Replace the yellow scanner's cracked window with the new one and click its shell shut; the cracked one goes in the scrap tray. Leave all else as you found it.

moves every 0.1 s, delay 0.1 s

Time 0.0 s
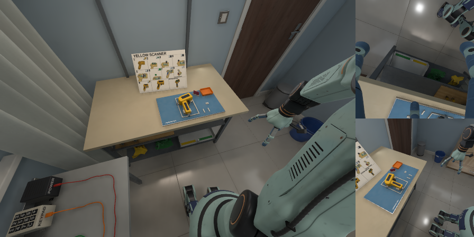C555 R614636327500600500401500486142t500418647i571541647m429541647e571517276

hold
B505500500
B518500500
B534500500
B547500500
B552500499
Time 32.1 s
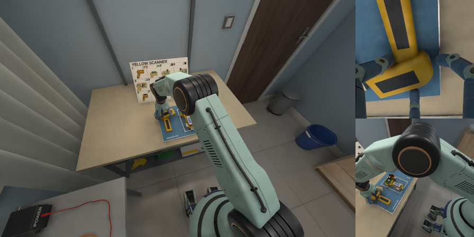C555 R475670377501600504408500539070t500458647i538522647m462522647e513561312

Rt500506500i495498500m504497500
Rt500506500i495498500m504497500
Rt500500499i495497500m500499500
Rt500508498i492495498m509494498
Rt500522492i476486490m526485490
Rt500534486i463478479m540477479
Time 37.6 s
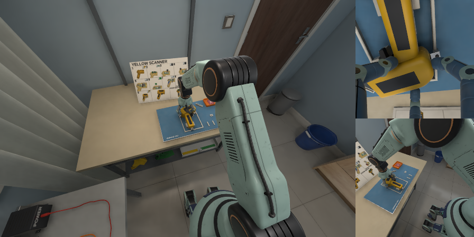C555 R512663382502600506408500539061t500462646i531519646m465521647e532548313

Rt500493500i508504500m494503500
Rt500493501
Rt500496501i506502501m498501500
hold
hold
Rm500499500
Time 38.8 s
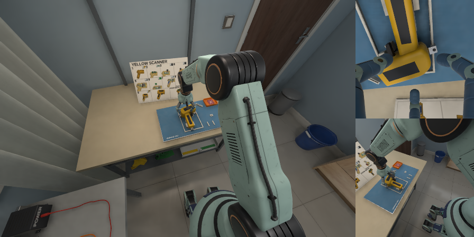C555 R512654382502600506408499539076t500454647i540523647m460523647e533544310

R506460478
R508465474
R507474478
R504485486
R501494494
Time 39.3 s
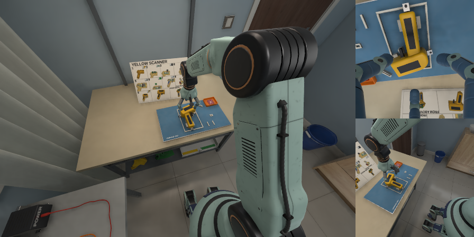C555 R516636371502600507408499539076t500454647i540523647m460523647e537530297

hold
hold
hold
hold
hold
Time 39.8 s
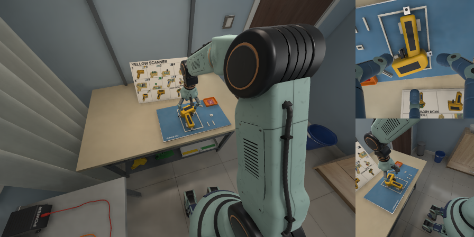C555 R516636370502600506408499539076t500454647i540523647m460523647e537528296

hold
hold
hold
hold
hold
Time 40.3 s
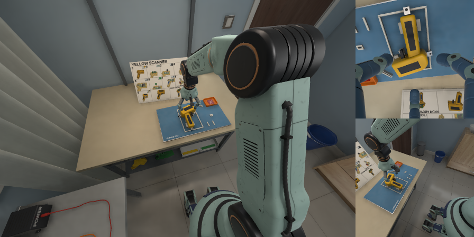C555 R516636370502600506408499539076t500454647i540523647m460523647e537528296

done
